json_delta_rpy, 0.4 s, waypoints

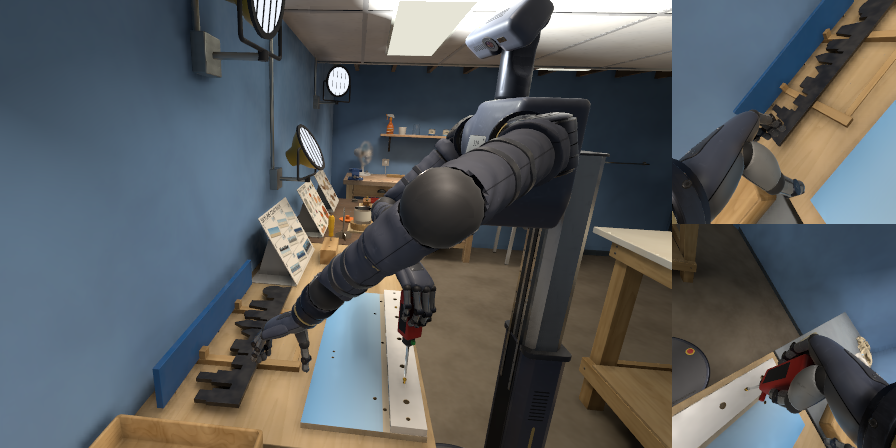R 244 164 209, 6 5 -100, -49 87 1, 36, tips 16 20 125, 21 71 126, 4 71 126, -12 71 121, -28 67 109. L 522 239 123, 0 0 -100, -94 34 0, 84, tips 15 3 124, 21 -96 125, 4 -96 125, -13 -97 122, -28 -97 106. Base. Camera 375 884 614, 7 -96 -27, -100 -8 4

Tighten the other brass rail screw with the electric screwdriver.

{"right": {"position": {"x": -0.7, "y": -1.2, "z": -2.0}, "rotation": {"roll": 0.0, "pitch": -0.1, "yaw": 0.0}, "grip": 0.22, "thumb": {"thumb_x": 1.4, "thumb_y": 34.9, "thumb_z": -12.0}, "index": {"index_x": -1.2, "index_y": -18.7, "index_z": -5.1}, "middle": {"middle_x": 0.4, "middle_y": -9.3, "middle_z": -3.0}, "ring": {"ring_x": 0.3, "ring_y": -5.3, "ring_z": -1.1}, "little": {"little_x": 0.1, "little_y": -0.1, "little_z": 0.0}}, "left": {"position": {"x": -0.1, "y": -0.2, "z": 0.0}, "thumb": {"thumb_x": 0.1, "thumb_y": 0.8, "thumb_z": 0.0}, "index": {"index_x": 0.0, "index_y": -0.1, "index_z": 0.0}, "middle": {"middle_x": 0.0, "middle_y": 0.2, "middle_z": 0.0}, "ring": {"ring_x": 0.0, "ring_y": -0.4, "ring_z": -0.1}, "little": {"little_x": 0.1, "little_y": 0.8, "little_z": 0.1}}}
